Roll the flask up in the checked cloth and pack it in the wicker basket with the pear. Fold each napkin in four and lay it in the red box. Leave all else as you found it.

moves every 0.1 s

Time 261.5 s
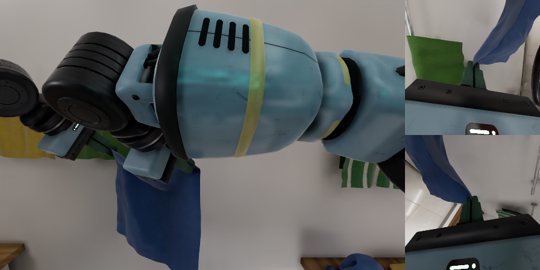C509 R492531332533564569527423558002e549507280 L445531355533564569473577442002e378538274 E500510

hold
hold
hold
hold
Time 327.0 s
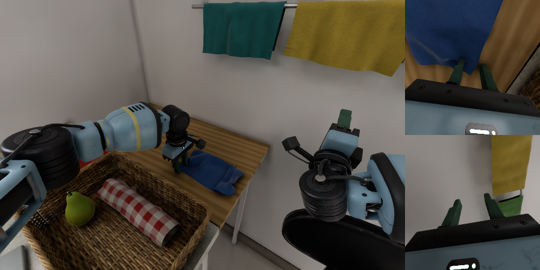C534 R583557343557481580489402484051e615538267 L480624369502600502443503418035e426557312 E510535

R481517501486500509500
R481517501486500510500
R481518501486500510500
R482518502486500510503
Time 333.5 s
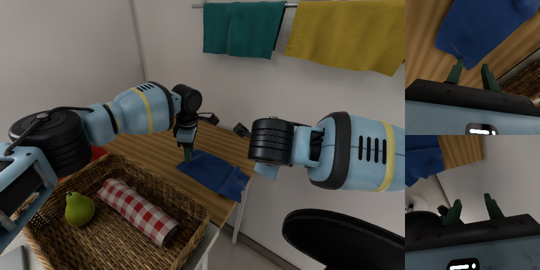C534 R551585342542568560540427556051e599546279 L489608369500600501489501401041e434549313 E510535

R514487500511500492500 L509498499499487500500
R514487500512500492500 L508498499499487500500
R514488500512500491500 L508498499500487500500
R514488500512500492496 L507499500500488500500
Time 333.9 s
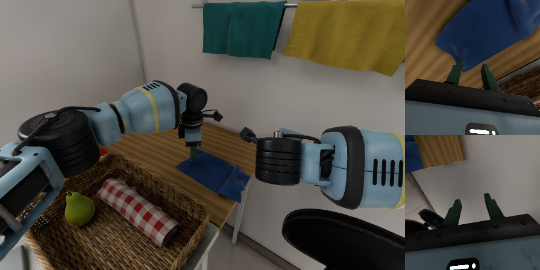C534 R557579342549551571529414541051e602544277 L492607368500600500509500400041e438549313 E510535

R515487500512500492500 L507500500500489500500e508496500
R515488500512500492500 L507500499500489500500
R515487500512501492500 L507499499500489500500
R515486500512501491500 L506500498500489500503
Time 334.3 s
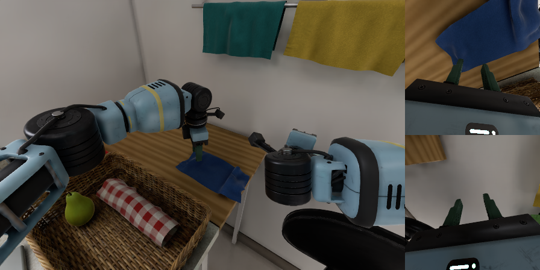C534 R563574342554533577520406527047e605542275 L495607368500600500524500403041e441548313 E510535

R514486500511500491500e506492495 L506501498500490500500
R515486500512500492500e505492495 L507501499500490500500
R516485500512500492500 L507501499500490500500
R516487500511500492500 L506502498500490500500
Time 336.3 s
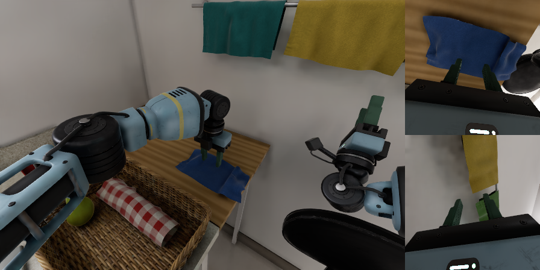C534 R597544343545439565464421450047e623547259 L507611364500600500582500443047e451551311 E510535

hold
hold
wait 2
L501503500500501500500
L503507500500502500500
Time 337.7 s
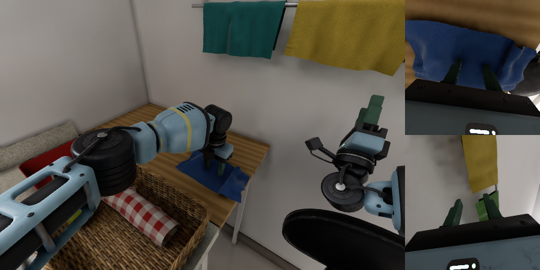C534 R597544343546439565464421450047e623547259 L510622364500600500579500438047e456557309 E510535

L501505500e502501499
Le501501500
L500503500
L500503500500500500496
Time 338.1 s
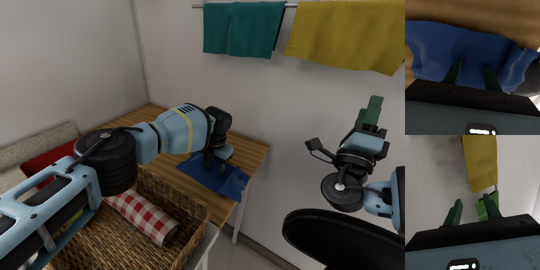C534 R597545343546439565464421450047e623547260 L510624364500600500579500438047e457557310 E510535

hold
L500503500500500500497
hold
L500503500500500500496
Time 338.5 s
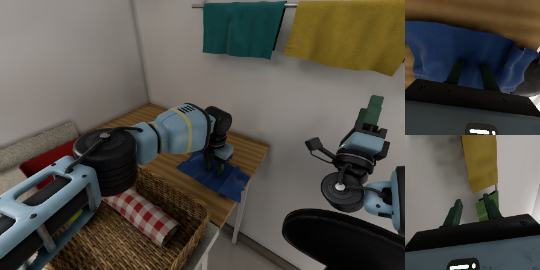C534 R597545343546439565464421450047e623547260 L510624364500600500579500438040e456557310 E510535

hold
L500503500500500500497
hold
L500503500500500500496
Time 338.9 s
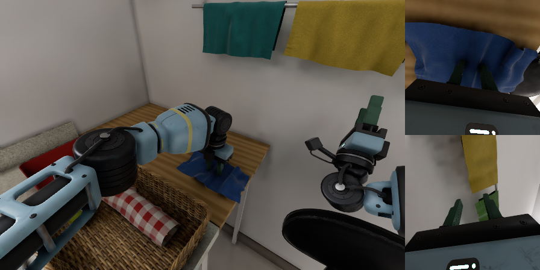C534 R597545343546439565464421450047e623547260 L510624364500600500579500438034e456557310 E510535

hold
hold
hold
L500503500500500500494
hold
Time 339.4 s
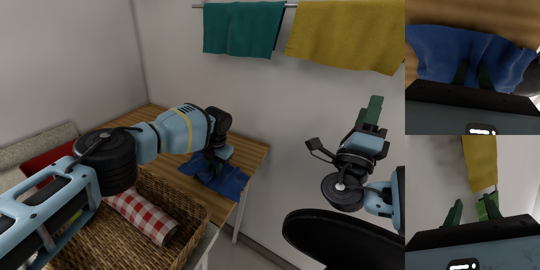C534 R597544343546439565464421450047e623547260 L510624364500600500579500438025e456557310 E510535

L499503500500500500497
hold
hold
hold
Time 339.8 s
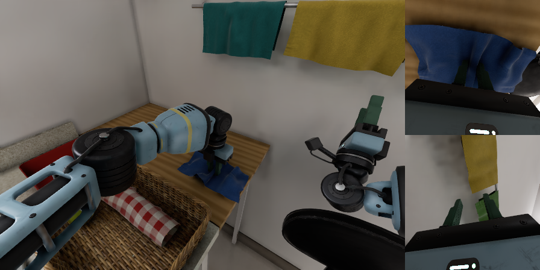C534 R597544343546439565464421450047e623547259 L510624364500600500579500438022e456557310 E510535

L500503500500500500496
hold
hold
hold
L500503500500500500494
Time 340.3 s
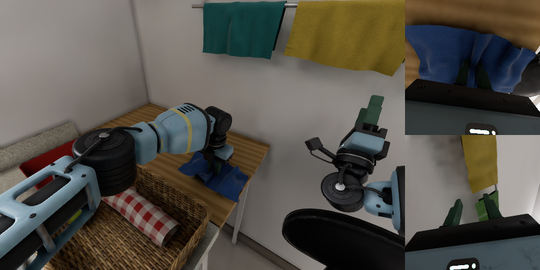C534 R597544343546439565464421450047e623547259 L510624364500600500579500438013e456557310 E510535

hold
L500503500500500500497
hold
L500503500500500500494
L500503500500500500494
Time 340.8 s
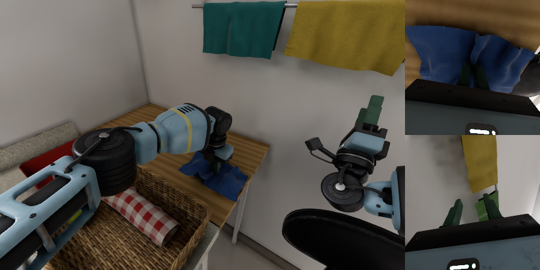C534 R597544343546439565464421450047e623547260 L510624364500600500579500438011e456557310 E510535

L499503500500500500495
L499503500500500500495
L500503500500500501495
L500502500
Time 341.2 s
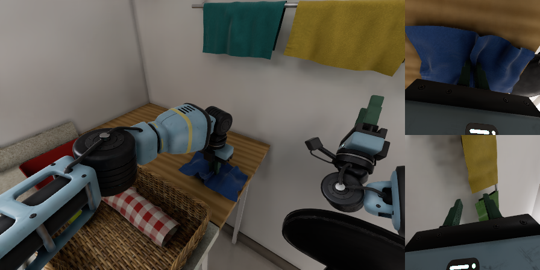C534 R597544343546439565464421450047e623547259 L510624364500600500579500438011e456557310 E510535

hold
hold
R500500500 L499499500
L499495500
L499487501
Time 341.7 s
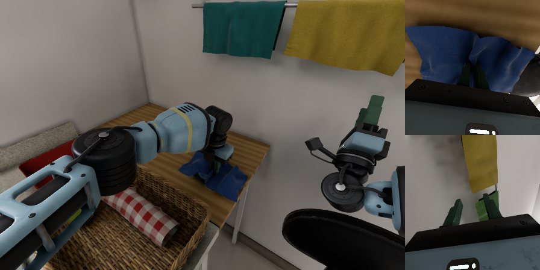C534 R597544343546439565464421450047e623547259 L510623364500600501579501438011e456556310 E510535

L499481500
L498479500
L498478500
L497478500
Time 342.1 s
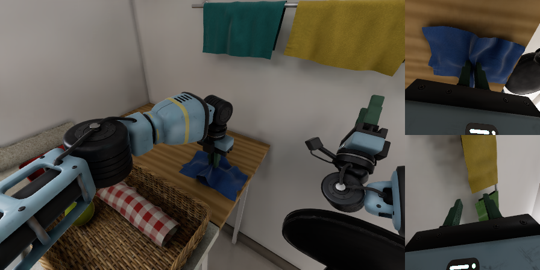C534 R597544343546439565464421450047e623547259 L509614364500600501579501438011e454552310 E510535

L497479499500499501500
L497479499
L497480500501499501500
L497485500501499502500
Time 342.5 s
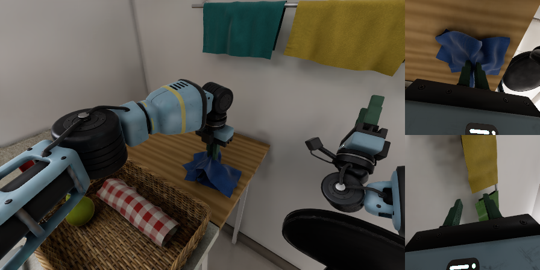C534 R597544343546439565464421450047e623547259 L508605364499600501579502439011e452547311 E510535

L498492500
L500497500
hold
hold
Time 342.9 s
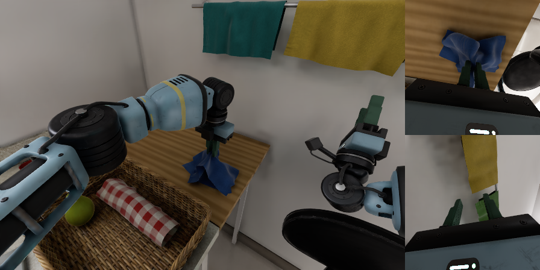C534 R597544343546439565464421450047e623547259 L507602364497600502580503440011e452546311 E510535

hold
hold
L501496501502500499500
L502491504503500498500
L503485508505500496500e496489501
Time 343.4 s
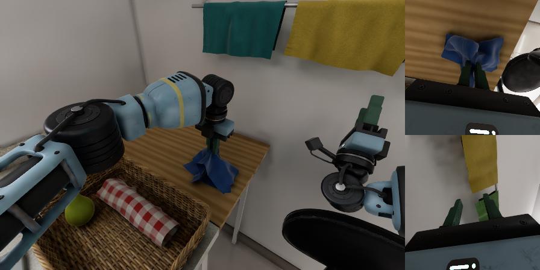C534 R597544343546439565464421450047e623547259 L508599365499600505580504440011e451545311 E510535

L506482510506501495500
L508484513508501494500
L510491515509500493500
L512497518510500492500
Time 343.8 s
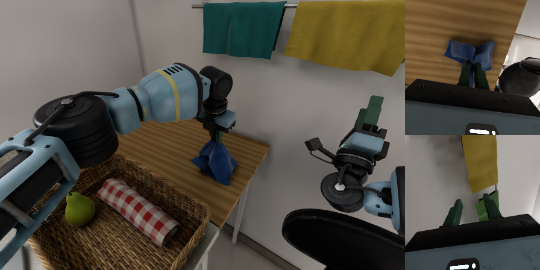C534 R597545343546439565464421450047e623547259 L512594371509598517580503440011e449542311 E510535

L514502520511501492500
L514507521512501492500
L514510521512500491500
L512512517509500493500
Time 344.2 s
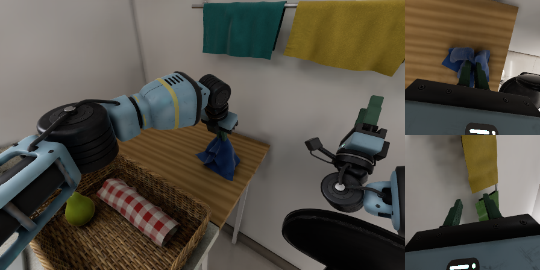C534 R597545343546439565464421450047e623547259 L518597380521592533580503440011e448545312 E510535

L509513513506500495500
L507515511504500497500
L506519509503500498500
L505521506503500499500
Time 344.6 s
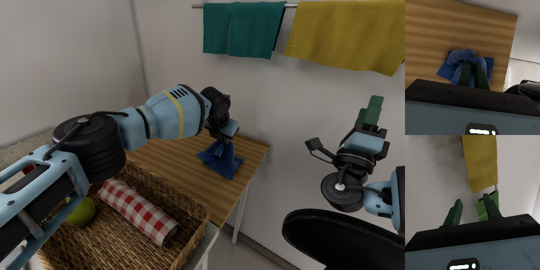C534 R597545343546439565464421450047e623547259 L521603384525589538580503440011e451551311 E510535

L503521504502500499500e505509499
L502516503e504506499
L501511501
hold
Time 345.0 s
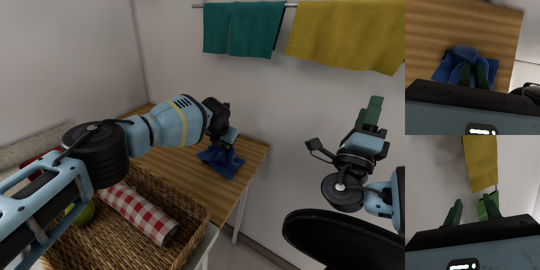C534 R597545343546439565464421450047e623547259 L522611385526588539580504440011e452554311 E510535

hold
hold
hold
L499496499
L498489498
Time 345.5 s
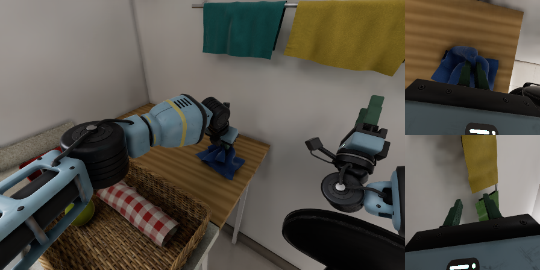C534 R597545343546439565464421450047e623547259 L522611385526588539580504440011e452554311 E510535

L498479496
L497471493
L495467492
L495466491
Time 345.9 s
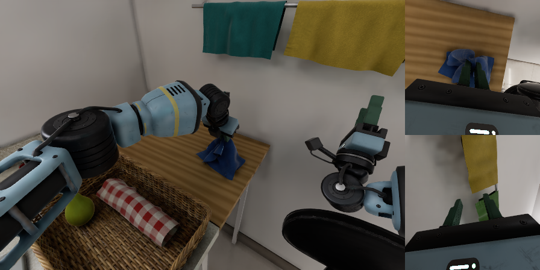C534 R597545343545439565464421450047e623547259 L521600383526588540580504440011e447547312 E510535

L495466491e488478500
L495466491
L494466490
L494467490
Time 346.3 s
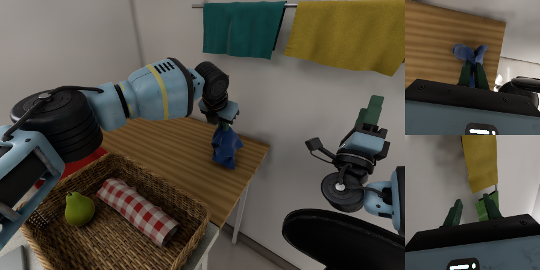C534 R597545343546439565464421450047e623547259 L518583379526588540580504440011e441539312 E510535

L494467490
L494467489
L494467488501500499500e487480496
L494467488
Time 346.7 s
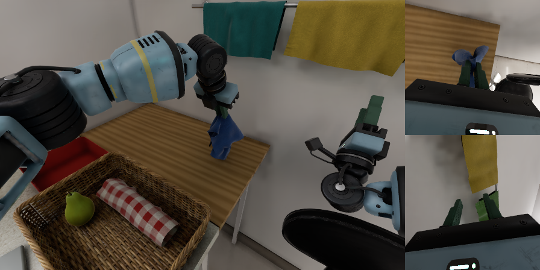C534 R597545343545439565464421450047e623547259 L516570375526588540580504440011e436531311 E510535

L492468488501500499500
L492468487501501499500
L492468487
L492468486501500499500
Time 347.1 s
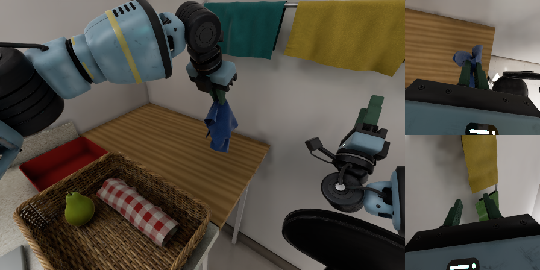C534 R597545343545439565464421450047e623547259 L512554368528587541579503439011e431524309 E510535

L492470486502500499500e487483493
L493472487502500499500
L494479490501500499500
L496487494501500499500
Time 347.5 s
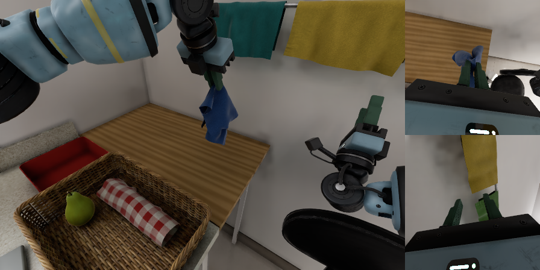C534 R597545343545439565464421450047e623547259 L509542363529585544580504440011e426518306 E510535

L499494497
hold
hold
hold
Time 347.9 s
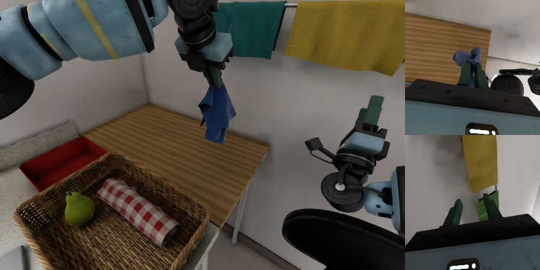C534 R597545343546439565464421450047e623547259 L508541362530585544580504440011e425517306 E510535

hold
hold
hold
hold
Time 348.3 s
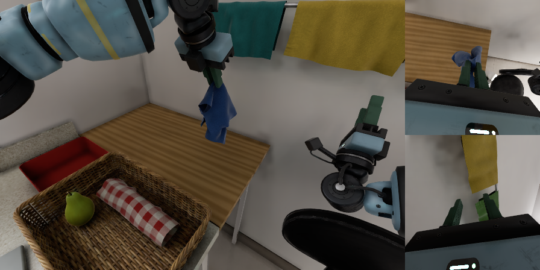C534 R597545343546439565464421450047e623547259 L508541362530585544580504440011e426517306 E510535

hold
hold
hold
hold
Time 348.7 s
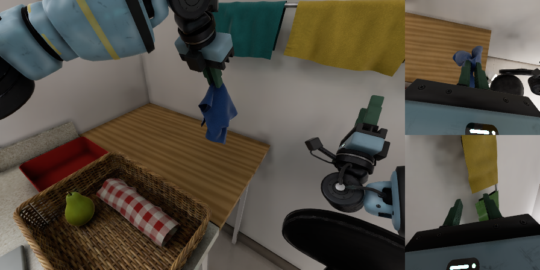C534 R597545343546439565464421450047e623547259 L508541362530585544580504440011e426517306 E510535

hold
hold
hold
hold
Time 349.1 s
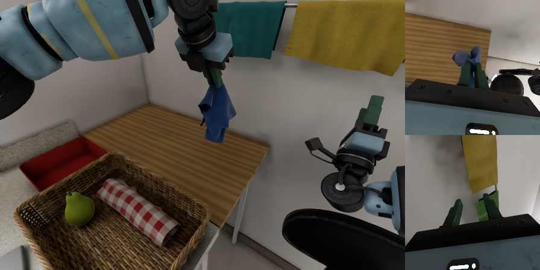C534 R597545343546439565464421450047e623547259 L508541362530585544580504440011e426517306 E510535

hold
hold
hold
hold
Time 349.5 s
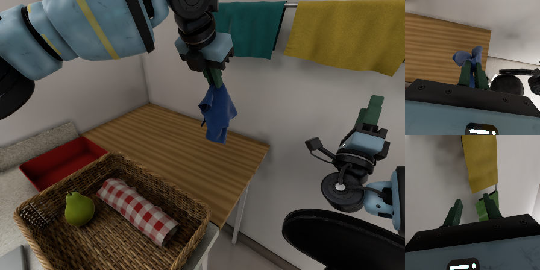C534 R597545343546439565464421450047e623547259 L508541362530585544580504440011e426517306 E510535

hold
hold
hold
hold
hold
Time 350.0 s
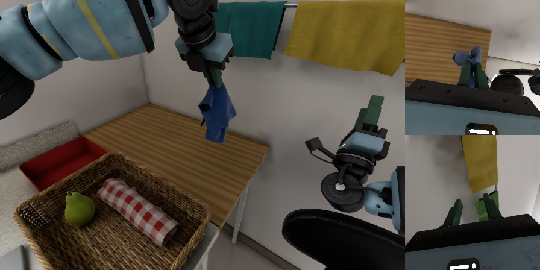C534 R597545343546439565464421450047e623547259 L508541362530585544580504440011e426517306 E510535

hold
hold
R498502500500498502500
R495503501499496504500e502508498
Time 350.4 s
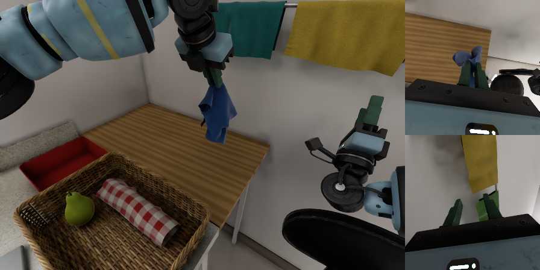C534 R597545343545439565466421450047e623547259 L508541362530585544580504440011e426517306 E510535

R491506501497493508500e502512497
R487509501496491511500e502509497
R485509501496490512500
R484511502495489513500
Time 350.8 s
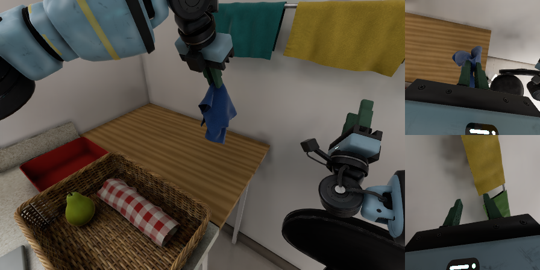C534 R592549344545450574485414451047e624551259 L508541362530585544580504440011e426517306 E510535

R483510502495488513500
R483510501495488513500
R483510501496489513500
R483510501496489513500
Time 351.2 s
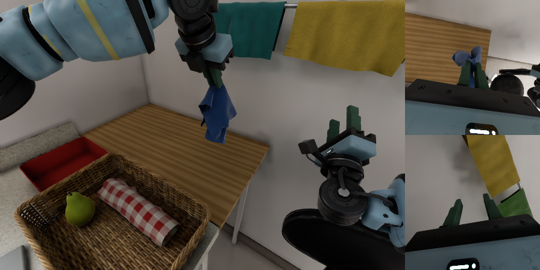C534 R584553345540464584511411456047e624553258 L508541362530585544580504440011e426517306 E510535

R482511502495488513500e501500499
R482511501495488513500
R482510501495489513500
R482509501495489513500
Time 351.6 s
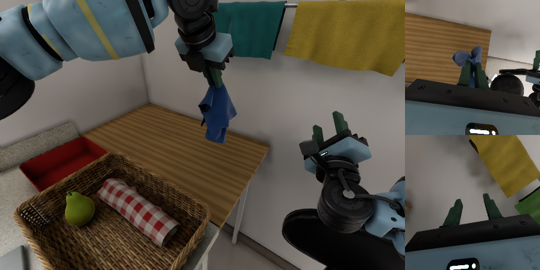C534 R576558345530477593536413467047e625553257 L508541362530585544580504440011e425517306 E510535

R482510501495489513500
R482510501495489513500
R482510501495488513500e502500497
R482510500495488513500
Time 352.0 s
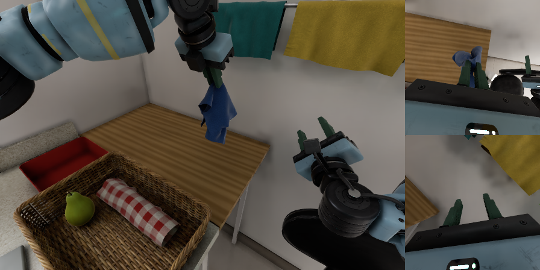C534 R568562346517489598557420481047e625555256 L508541362530585544580504440011e426517306 E510535

R482509500495489513500
R481509500496489513500
R481510500496488513500
R481509500495488513500
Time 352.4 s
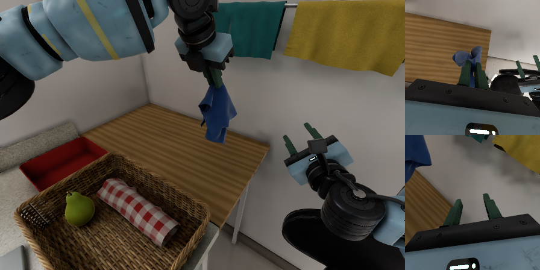C534 R560566346501498600574433498047e626557255 L508541362530585544580504440011e426517306 E510535

R481509499495488513500e502502497
R482509499495489513503e502502497
R482509499495489513500e501505497
R481508499495488513500e500506498
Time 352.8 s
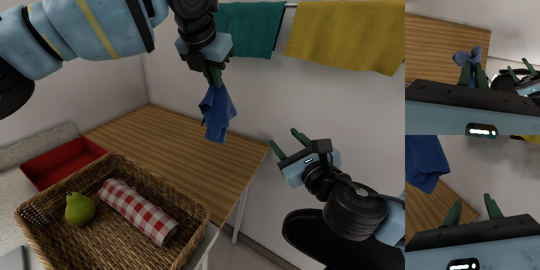C534 R551570346483503599585450516050e627558254 L508541362530585544580504440011e426517306 E510535

R481509499495488513500e500508498
R481508499496489513500e500509499
R481508499496489513500
R481509499495488513500
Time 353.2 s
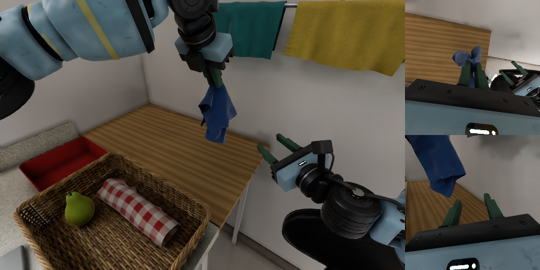C534 R544573345468505595589467532050e626562253 L508541362530585544580504440011e425517306 E510535

R481507498495488513500
R482508498495489513500
R482507498496489513500
R484506498496490512500
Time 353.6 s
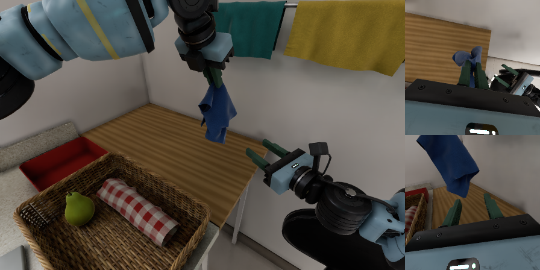C534 R535577345449503586585490551050e625569253 L508541362530585544580504440011e426517306 E510535

R488505498497492509500
R492503499498495505500
R496501500499498502500
hold
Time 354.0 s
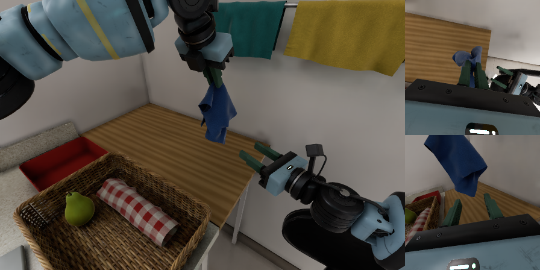C534 R531578344442501581581500558050e624574253 L508541362530585544580504440011e426517306 E510535

hold
R500497498502499501500 L499497499500501500500
R499494496503497502497 L499493497500502500500
R498489493505495504500 L499488494500504500500
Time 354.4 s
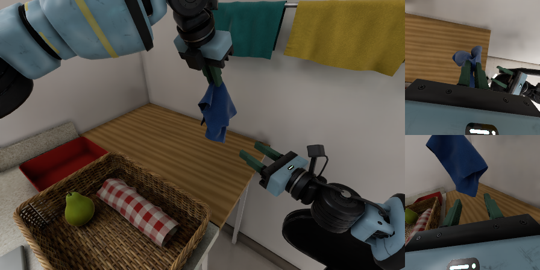C534 R531577344440498580580500560047e624575251 L508539362530585544579504438011e425517305 E510535

R497483490508494506500 L499484492500506500500
R497481489509493507500 L498481491500507500500
R496480489508492507495 L498479490500507500500
R495481490508492508500 L498479490500507500500
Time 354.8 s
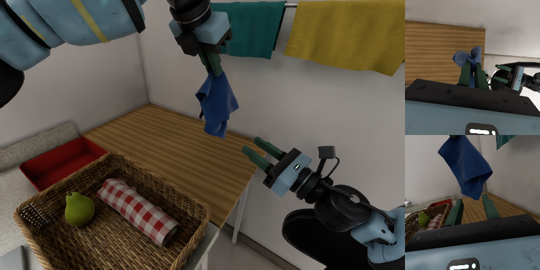C534 R529570340434484574574500567042e621587246 L507533358534585541573504432011e424514304 E510535

R495481490508492508500 L499480490500507500500
R496482491507492508500 L498481490500507500500e498490495
R496481492507492509497 L498480489500507500500
R495482492507493509500e467535496 L498479490500508500500
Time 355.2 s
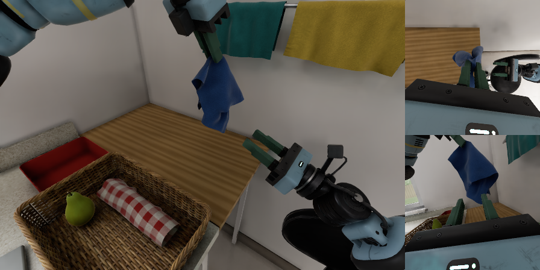C534 R527561335428467561564500577039e611603243 L506523353539584537564504424011e423511303 E510535

R494483492506493509500e468530499 L498481490500508500500
R493483493506492509500e469522503 L498480490500507500500
R492482493506491509500 L499479490500507500500
R492482494506492510500 L499480490500507500500
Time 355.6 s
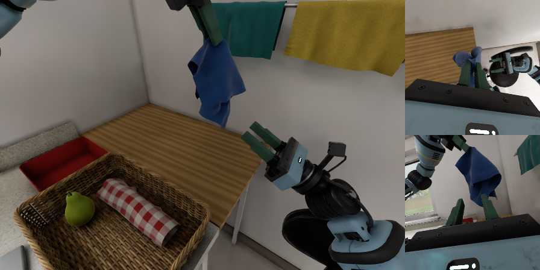C534 R525554332427453550556501583039e598613244 L506515349542585533556504417011e424508301 E510535

R492483495505492510497 L498481490500507500500
R490483495505491509500 L497480490500507500500
R490483496506492509500 L498480490500507500500
R490485497505492509500 L499480490500507500500
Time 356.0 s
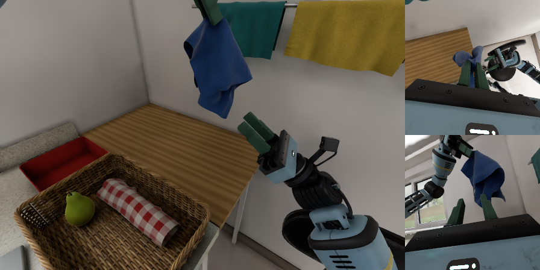C534 R520546330429438534543500590036e585617248 L505505344546584527546504411011e426505299 E510535

R491486498504492509500 L498482491500506500500
R493489499503494507500 L498487494500504500500
R495493499501497504500 L499492496500503500500
hold
